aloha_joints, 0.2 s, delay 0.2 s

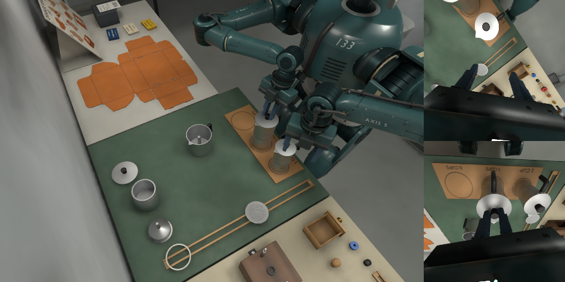R joints 84 14 -87 131 -105 98 -79, 279 3 954, 20 5 -98, -25 97 0, 18. L joints 135 52 -125 131 112 -75 102, 329 199 1021, 0 -1 -100, -56 83 -1, 70. Torso joints 387. Base. Camera 750 447 1674, -28 -50 -82, -87 49 0
[2.356, 0.912, -2.187, 2.289, 1.950, -1.313, 1.780, 0.63, 1.464, 0.239, -1.512, 2.285, -1.832, 1.708, -1.380, 0.17, 0.387, 0.000, 0.000, 0.000]

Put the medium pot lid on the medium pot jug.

[2.356, 0.912, -2.187, 2.289, 1.950, -1.313, 1.780, 0.63, 1.462, 0.239, -1.516, 2.283, -1.835, 1.705, -1.382, 0.27, 0.387, 0.000, 0.000, 0.000]
